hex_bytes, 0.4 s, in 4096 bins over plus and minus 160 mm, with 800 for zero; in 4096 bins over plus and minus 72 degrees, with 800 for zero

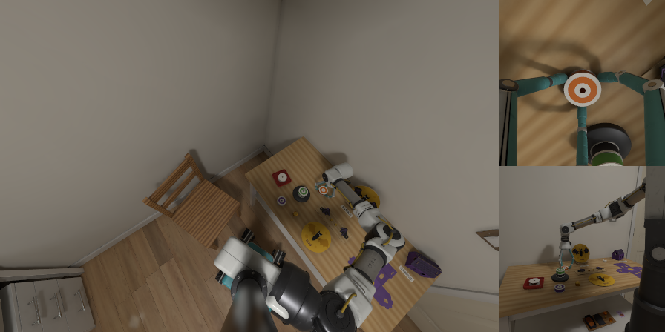R 466 1197 409, 0 100 0, -64 0 -77, 53, tips 0 -32 200, 29 17 200, -28 17 200. Base. Camera 1213, 0 90 44, 100 0 0

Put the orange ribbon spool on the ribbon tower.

7FE7FA7B3800800800CA38008387F67A77DF7EA8497D27E9800800800
